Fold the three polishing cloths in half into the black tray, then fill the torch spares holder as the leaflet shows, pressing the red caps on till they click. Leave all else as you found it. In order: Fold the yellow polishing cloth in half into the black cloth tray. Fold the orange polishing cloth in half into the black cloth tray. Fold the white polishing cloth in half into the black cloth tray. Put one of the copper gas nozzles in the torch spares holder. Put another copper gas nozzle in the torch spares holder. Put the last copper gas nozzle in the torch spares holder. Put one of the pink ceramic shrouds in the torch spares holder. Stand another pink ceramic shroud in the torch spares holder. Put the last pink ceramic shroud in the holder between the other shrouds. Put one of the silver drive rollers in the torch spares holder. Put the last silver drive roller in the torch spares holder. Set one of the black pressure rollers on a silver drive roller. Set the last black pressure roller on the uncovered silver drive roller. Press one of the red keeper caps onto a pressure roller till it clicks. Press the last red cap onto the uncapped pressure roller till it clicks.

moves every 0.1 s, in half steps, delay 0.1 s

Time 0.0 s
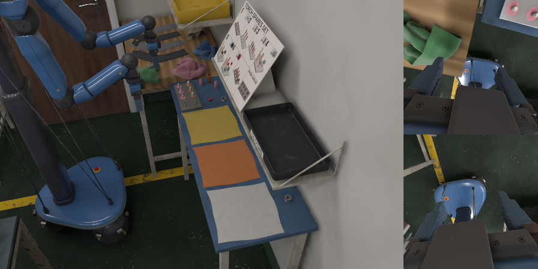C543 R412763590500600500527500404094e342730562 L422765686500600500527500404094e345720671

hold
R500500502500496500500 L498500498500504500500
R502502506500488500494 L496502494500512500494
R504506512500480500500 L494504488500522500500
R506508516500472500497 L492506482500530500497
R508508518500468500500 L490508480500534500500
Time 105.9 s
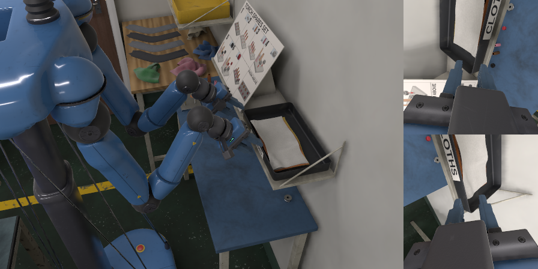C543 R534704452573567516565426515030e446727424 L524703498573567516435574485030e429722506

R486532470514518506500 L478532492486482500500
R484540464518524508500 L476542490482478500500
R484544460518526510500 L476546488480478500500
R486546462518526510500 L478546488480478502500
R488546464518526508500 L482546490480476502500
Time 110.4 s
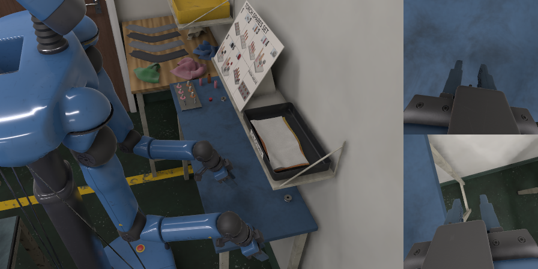C543 R540786407550587508515500401033e433752414 L520786485549587507515500401030e417748509

hold
L500498500
hold
R498502500
hold
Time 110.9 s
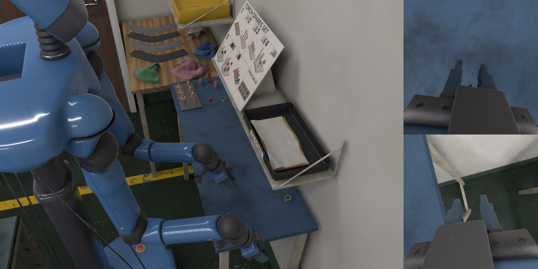C543 R540788407550586508515500401033e433755413 L520788485549587507515500401030e417752509

B501503500
B502510501
B504520502
B505529503
B507538504
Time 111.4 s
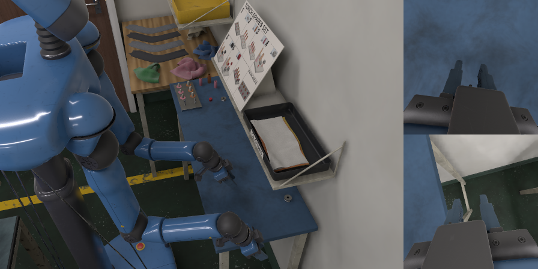C543 R539788410549587508515501401033e433755418 L519788488549587508515501401030e417752513

B509545504
B510551505
B511556505
B511561506
B512564506
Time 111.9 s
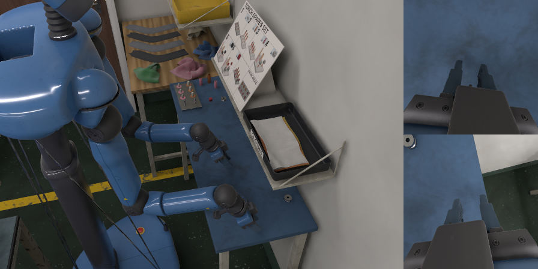C543 R538788440549587509517500401033e431755445 L516788517549587509517500401030e413752540

B512566507
B513567506
B513566506
B512564506
B511561506
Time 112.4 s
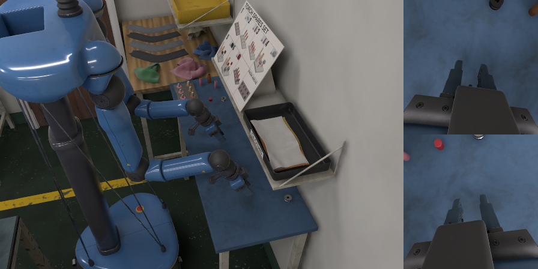C543 R534788481549587510519500402033e427755483 L511788558549587509519500402030e408752577

B511557506
B510551505
B508544504
B507536503
B506528503
